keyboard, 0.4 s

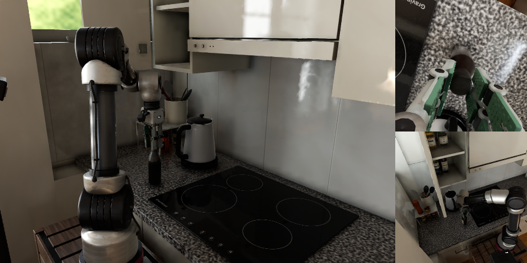R -176 417 1179, 1 100 1, -72 0 69, 27. Camera 587, 0 30 95, 100 0 0

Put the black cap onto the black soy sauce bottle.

> f2 e38 x27
